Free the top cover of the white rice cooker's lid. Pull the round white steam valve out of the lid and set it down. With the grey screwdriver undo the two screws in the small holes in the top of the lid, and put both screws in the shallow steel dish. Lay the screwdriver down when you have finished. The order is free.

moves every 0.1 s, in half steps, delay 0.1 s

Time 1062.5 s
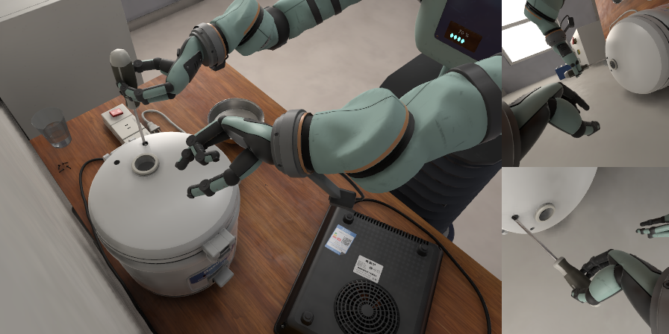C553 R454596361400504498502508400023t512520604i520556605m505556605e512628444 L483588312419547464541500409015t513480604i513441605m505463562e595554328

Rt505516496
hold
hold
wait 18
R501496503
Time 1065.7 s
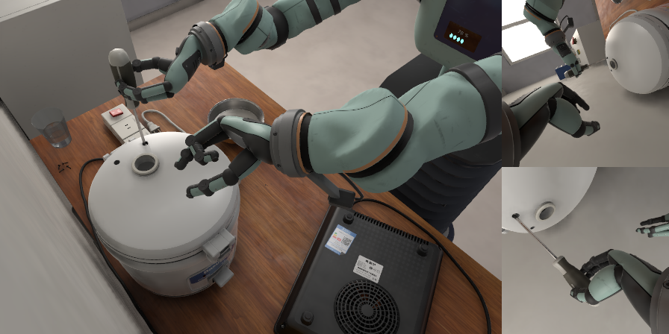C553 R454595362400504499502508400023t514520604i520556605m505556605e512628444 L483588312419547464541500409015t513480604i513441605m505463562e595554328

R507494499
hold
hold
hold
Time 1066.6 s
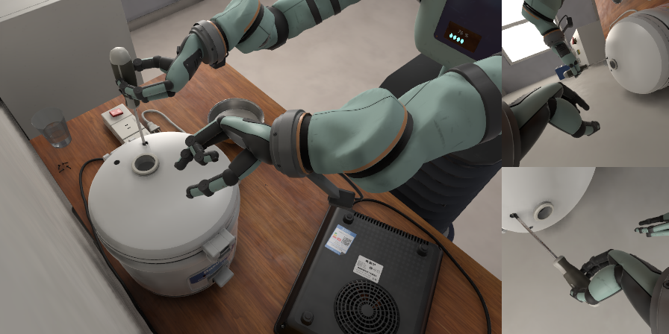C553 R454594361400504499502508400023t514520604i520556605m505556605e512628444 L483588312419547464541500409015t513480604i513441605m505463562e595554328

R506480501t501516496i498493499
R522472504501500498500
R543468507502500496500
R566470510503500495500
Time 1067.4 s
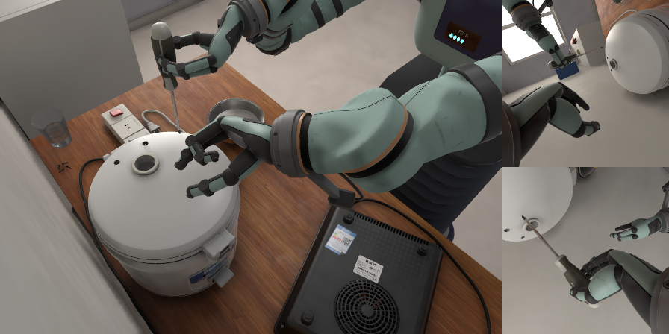C553 R472586364401511497504511401023t515521604i519558606m505556605e513628438 L483588312419547464541500409015t513480604i513441605m505463562e595554328

R591504515506500483500
R579524511510498478500
R563548508514498471500
R543564507516498468500
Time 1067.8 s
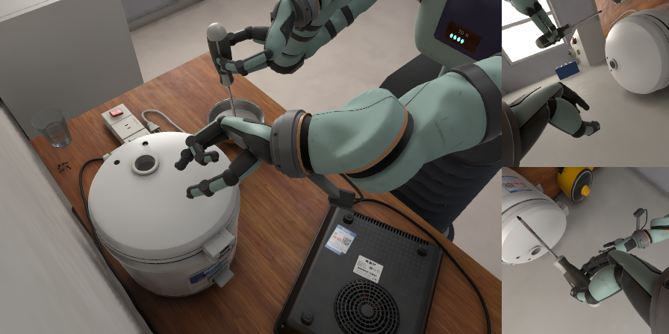C553 R491590368403524497507516401023t514521604i520557606m505556605e521634427 L483588312419547464541500409015t513480604i513441605m505463562e595554328

R530572506516496468500t499515496e543534485
R525576503516496468500e527528504
R524576505516496468500e513522515
R524576505516496468500e502518523
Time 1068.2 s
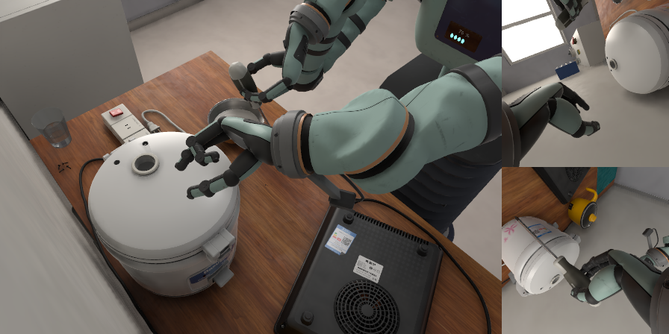C553 R499606369411546498515524404023t513521604i520557606m505556605e531642423 L483588312419547464541500409015t513480604i513441605m505463562e595554328

R522574504516496468500e503516526
R522574504514496467500e510518520
R523574502514496467500e496510531
R523572502516496468500e476500544
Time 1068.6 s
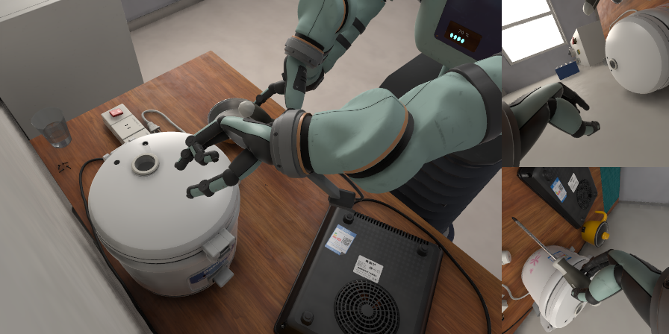C553 R504625370426567502525530408023t512521604i520557606m505556605e532646428 L483588312419547464541500409015t513480604i513441605m505463562e595554328

R521570503516494468500e471494546
R520570505514494467500e479498539
R520570505514496467500e498508523
R521570503514496467500e514514509
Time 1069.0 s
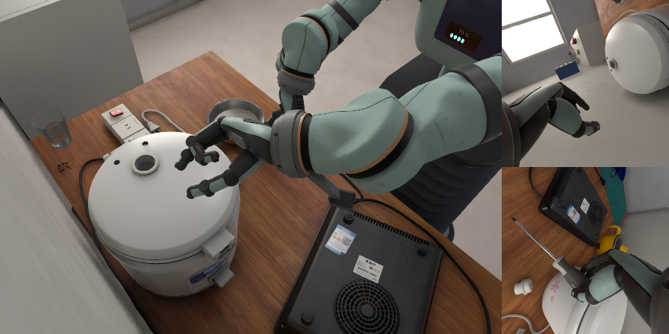C553 R509642370444582509536534413023t512521604i520557606m505556605e528646438 L483588312419547464541500409015t513480604i513441605m505463562e595554328

R521570501513496469500e521516503
R521570501515496469500e520516501
R521570501515494469500e520516496
R521572501513494469500e523516493
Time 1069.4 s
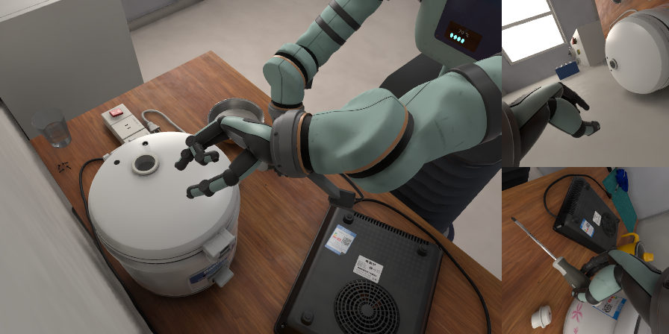C553 R514659371465592518547533418023t512521604i520557606m505556605e531650440 L483588312419547464541500409015t513480604i513441605m505463562e595554328

R519574502512496470500e524514492
R514574502510498478500e527516491
R510568503507498486500e529516492
R508552502
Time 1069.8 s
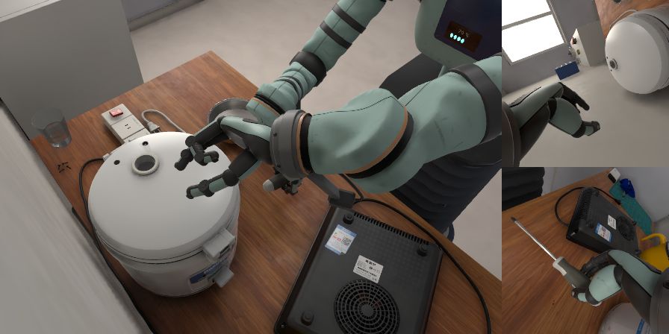C553 R518677372485595526556530423023t512521604i520557606m505556605e537653439 L483588312419547464541500409015t513480604i513441605m505463562e595554328

R504536500
R502526501500500500500
R502518501
R502508501t502515496m500493497
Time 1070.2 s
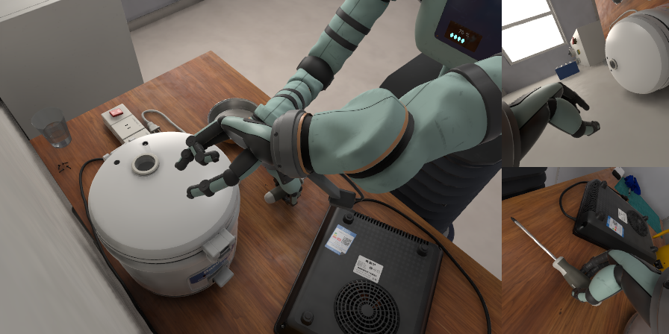C553 R519687372488595528558529424023t512521604i520557606m505556605e541656438 L483588312419547464541500409015t513480604i513441605m505463562e595554328

hold
hold
hold
hold
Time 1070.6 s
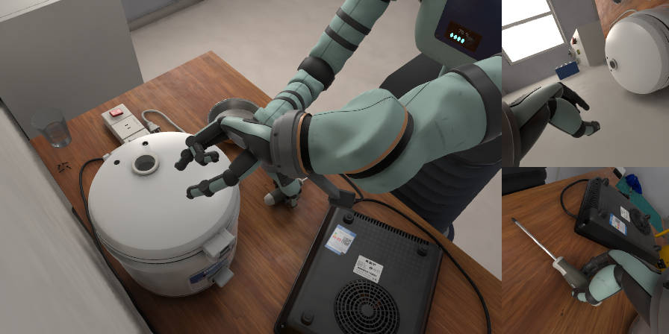C553 R519689372488595527558529424023t513521604i520557606m505556605e541656439 L483588312419547464541500409015t513480604i513441605m505463562e595554328

hold
R500494500
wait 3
R502502501
R502506501
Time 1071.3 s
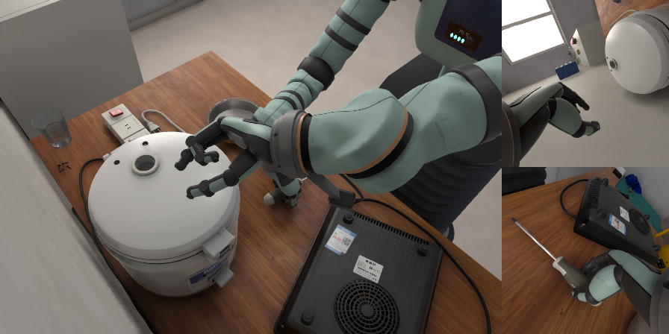C553 R519689372488595527558529424023t513521604i520557606m505556605e541656438 L483588312419547464541500409015t513480604i513441605m505463562e595554328

R502504501
hold
hold
hold
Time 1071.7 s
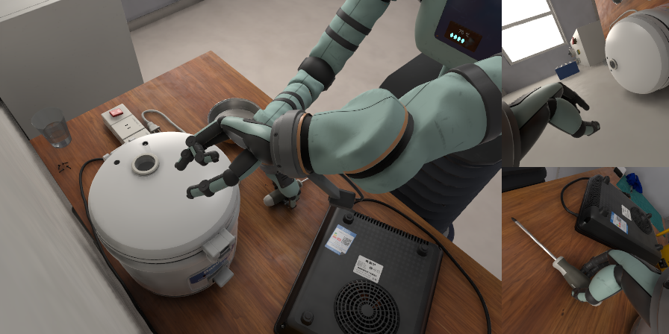C553 R519690372488595527558529424023t513521604i520557606m505556605e541656439 L483588312419547464541500409015t513480604i513441605m505463562e595554328

Rt501508498i499495499m500496499
Rt500499500i500499500m500499500
Ri500501500m500501500
Rt500499500i500502500m500502500
Rt500499500i500503500m500503500
Rt500498500i500503500m500503500
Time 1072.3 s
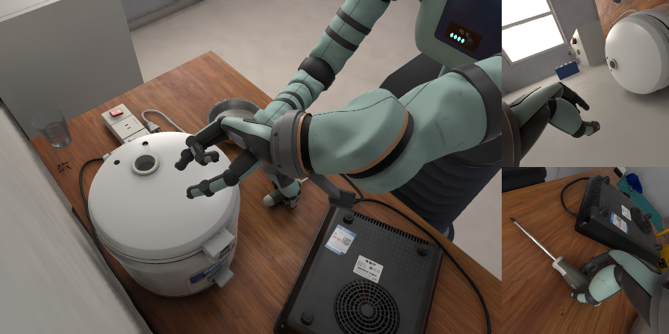C553 R519690372488595527558529424027t512519604i520559606m506558605e541656439 L483588312419547464541500409015t513480604i513441605m505463562e595554328

Rt500493500i500508500m500508500
hold
Ri500505499
hold
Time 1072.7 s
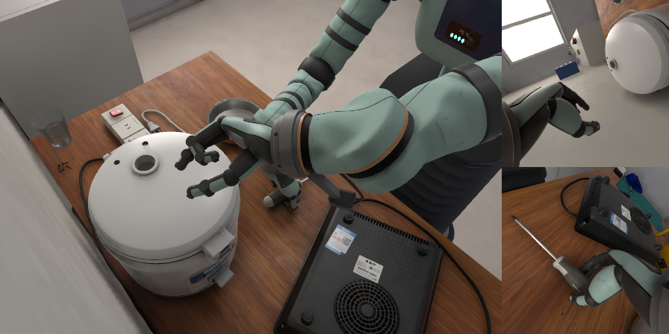C553 R519690372488595527558529424040t512513604i520565606m506565605e541656438 L483588312419547464541500409015t513480604i513441605m505463562e595554328

Ri500502499m500502500
Ri500501500
Rm500503500
Ri500500501
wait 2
Rm499501501
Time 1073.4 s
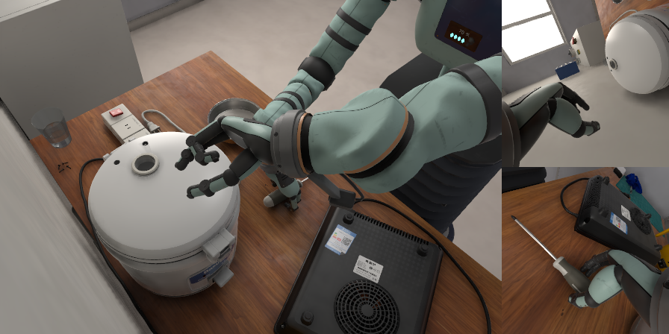C553 R519690372488596527558529424043t512512604i520567606m505567605e541656438 L483588312419547464541500409015t513480604i513441605m505463562e595554328

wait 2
R498496499503502499500
R493494497504504497500
R493496497
R496498498m501499500
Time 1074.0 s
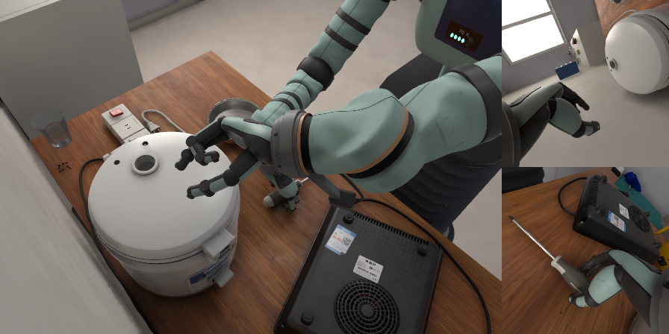C553 R517689371490595529557529423043t512511604i520567606m505568606e540655437 L483588312419547464541500409015t513480604i513441605m505463562e595554328

hold
hold
R502498501
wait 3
R502498501t500505500i500494500m500495500
R502500501
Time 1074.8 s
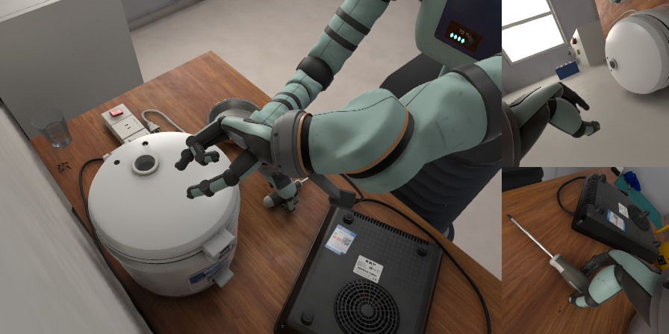C553 R517690371490595529557529423042t512512604i520567606m506567605e540655437 L483588312419547464541500409015t513480604i513441605m505463562e595554328

Rt500505500i500494500m500494500
Rt500504500i500493500m500495500
R502498501t500504500i500493500m500495500
R502498501t500504500i500493499m500494500
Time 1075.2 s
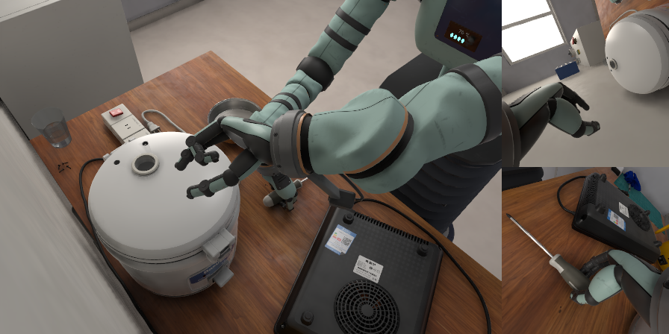C553 R517690371490595529557529423029t512517604i520558606m506559605e540655437 L483588312419547464541500409015t513480604i513441605m505463562e595554328

R502500501t500499500i500498499m500494500
Rm500494500
Rt501508499i500496499m500498499
Rt501516497i499493499m499497498
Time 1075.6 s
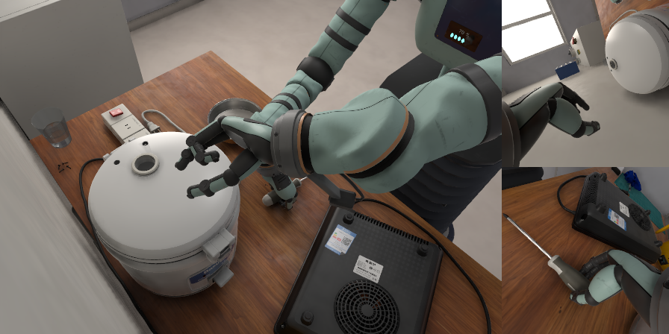C553 R517690371490595529557529423026t512516605i520555605m506554606e540655437 L483588312419547464541500409015t513480604i513441605m505463562e595554328

Rt502520495i499491498m499495497
hold
Ri499490497m500493497
hold
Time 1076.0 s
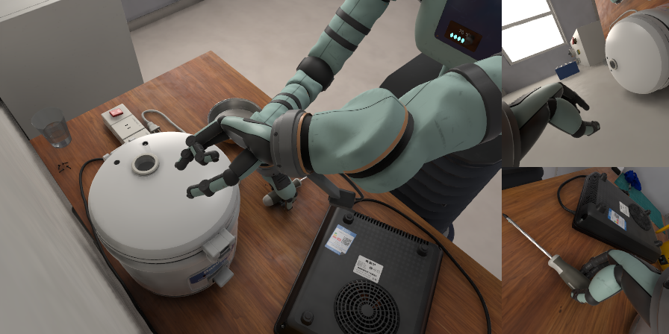C553 R517690371490595529557529423023t513519604i520555606m505555605e540655437 L483588312419547464541500409015t513480604i513441605m505463562e595554328

Rt501518496
hold
R502494501
R502472501
